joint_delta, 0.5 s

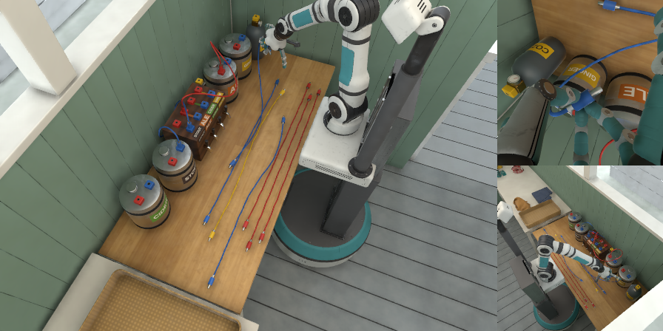R joints 36 6 127 -2 15 -82, 490 -309 255, 42 -31 -85, 66 75 5, 13, tips 0 -14 143, 109 -36 131, 7 13 143, -7 13 143, -98 -32 140. Torso joints 667. Base. Camera 66 958 1395, 20 -47 -86, -92 -38 0

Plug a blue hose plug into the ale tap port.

R383365567564324366487t500527477i502499498m489478483r513477482l500500500 B500500500
